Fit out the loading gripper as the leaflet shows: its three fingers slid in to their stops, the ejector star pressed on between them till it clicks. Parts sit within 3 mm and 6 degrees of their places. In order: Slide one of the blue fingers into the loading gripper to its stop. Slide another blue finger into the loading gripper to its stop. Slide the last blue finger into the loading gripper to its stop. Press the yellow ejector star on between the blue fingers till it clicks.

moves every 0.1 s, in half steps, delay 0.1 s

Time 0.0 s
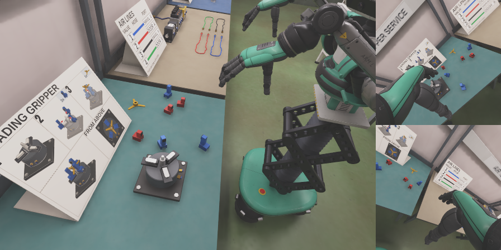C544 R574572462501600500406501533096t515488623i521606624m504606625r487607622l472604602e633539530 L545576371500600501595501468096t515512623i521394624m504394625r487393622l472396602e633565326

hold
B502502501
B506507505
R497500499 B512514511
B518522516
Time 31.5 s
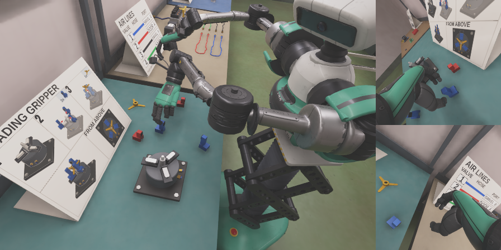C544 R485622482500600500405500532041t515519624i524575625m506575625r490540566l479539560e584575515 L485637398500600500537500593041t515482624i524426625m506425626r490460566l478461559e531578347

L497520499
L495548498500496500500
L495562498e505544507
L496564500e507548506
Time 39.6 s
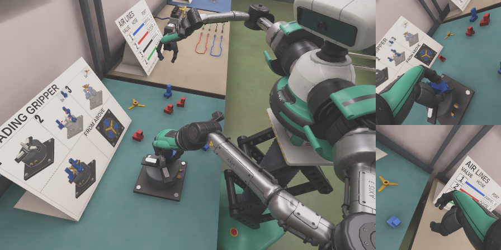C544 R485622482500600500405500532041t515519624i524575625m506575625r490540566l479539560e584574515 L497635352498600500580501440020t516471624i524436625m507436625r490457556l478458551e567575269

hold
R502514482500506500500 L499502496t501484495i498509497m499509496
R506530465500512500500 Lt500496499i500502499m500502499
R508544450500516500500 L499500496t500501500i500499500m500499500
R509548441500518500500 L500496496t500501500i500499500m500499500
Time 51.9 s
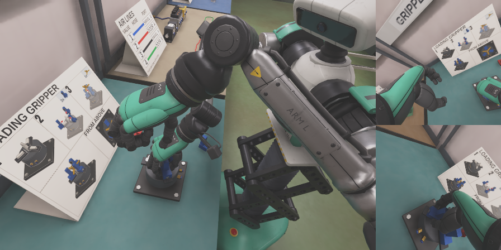C544 R494635340499600504407501464024t515526625i524565625m506565625r490543556l478541551e530582431 L487573312500600500600500502041t515481624i524425625m507425626r490460566l479461560e574560268

R502456499497500499500t500494500i500507500m500507500r500499502l500499501 L507506508
R501442504496500500500t500493500i500508500m500509500r500500504l501498505 L505506507500498500500
R497436531494500500500r500499504l500499504 L505506507
R494438560493498498500r500497504l500499503 L504506509500498500500
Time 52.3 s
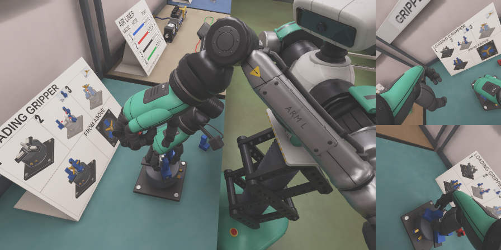C544 R494627340499600503407500464036t515521625i524572625m506572625r490542558l478540552e529578433 L488575313500600500600500505041t515481624i524425625m507425626r490460566l479461560e574561268

R491454587r500498504l500499504 L504504509500496500500
R491474602r500499505l501499504e503500595 L508508514500494500500
R490484607 L522530534500486500500
R491490609 L536554559500478500500
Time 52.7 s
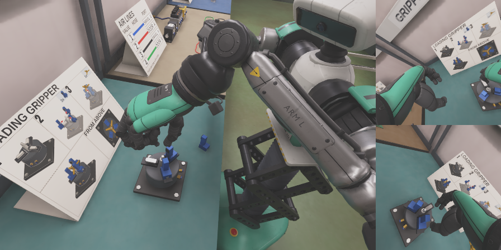C544 R493617357499600499407499463042t515518625i524575625m506575625r490540564l478539558e529575450 L490576315500600500600500507041t515481624i524425625m507425626r490460566l479461560e574561268

R489496609502498499500t500501500r500500501l500500501 L543566571498474501500e488494507
R490502611 L544568575501474502500
R490506611 L546566574501472502500
R489508609 L547566576500472500500
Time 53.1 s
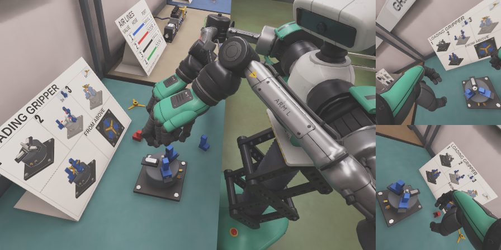C544 R491616380499600500407499462041t515519625i524575625m506575625r490540566l479539559e534577472 L498590329499600500597500525041t515481624i524425625m507425626r490460566l479461560e572560269

R489510608 L545566577500472500500
R489512609 L545568577502472499500
R489510609500498500500 L544568575502472499500e431484559
R491510609 L544568575502472499500
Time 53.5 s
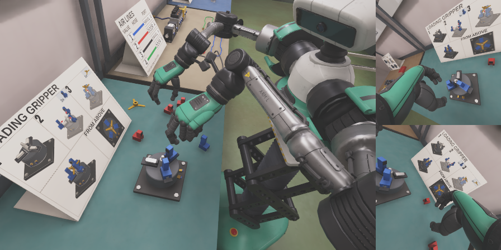C544 R489618404500600500407500462041t515519625i524575625m506575625r490540566l478539560e546579491 L508604346500600500589501545041t515481624i524425625m507425626r490460566l479461560e560558277

R491510609 L548568578502474499500e427486587
R490510607502500499500 L548568578502474499500e434472601
R490510601 L547566576500472500500e441468618
R491510592 L546566574502472499500e451476622
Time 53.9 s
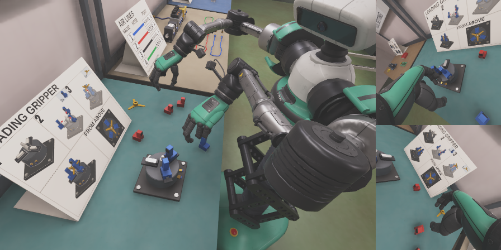C544 R487620427500600500408500461041t515519625i524575625m506575625r490540566l478539560e560579504 L518619362500600500578500562041t515481624i524425625m507425626r490460566l479461560e544554296

R492506574500498500500 L542562569502476499500e460494612
R496504555 L539556562502478499500e470504600
R498502529 L532542548502482499500e484502584
R499500509 L521530532502488499500e492500557
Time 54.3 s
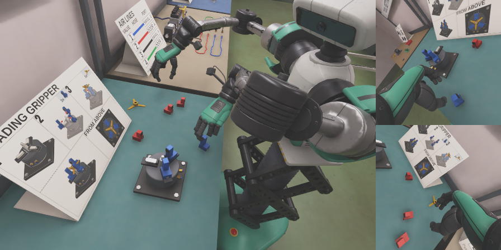C544 R485621444500600500408500460041t515519625i524575625m506575625r490540566l478539560e570579510 L527633376500600499565500576041t515481624i524425625m507425626r490460566l479461560e535552321

L511516517502494499500e495504526
L505508507
hold
L501500502500500500500
